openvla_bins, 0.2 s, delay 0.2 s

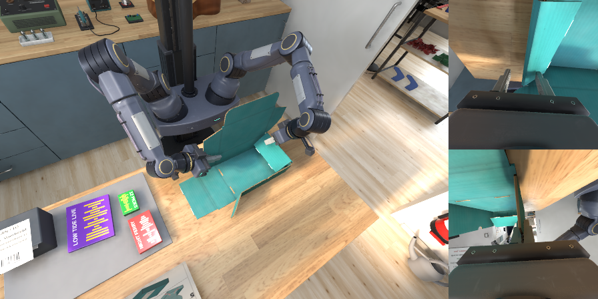R -27 26 768, 74 -12 67, -51 -74 44, 3. L 197 -42 824, -33 19 93, -84 38 -38, 53. Base. Camera 714, 10 -56 -82

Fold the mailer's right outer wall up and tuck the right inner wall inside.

128 128 128 128 128 128 1 127 134 137 128 128 128 29 128 128 128
